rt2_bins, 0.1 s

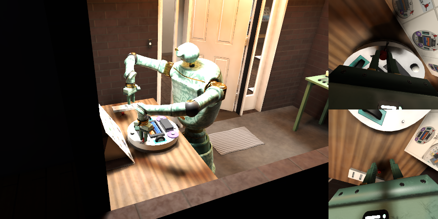R 446 -246 181, 0 0 -100, 93 37 0, 38. L 558 95 98, -3 -1 -100, 35 -94 0, 21. Base. Camera 1245 1179 1022, -54 -69 -49, -80 60 3

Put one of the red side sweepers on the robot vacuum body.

0 128 128 128 128 128 128 168 129 128 126 128 128 128 255 128 128 128
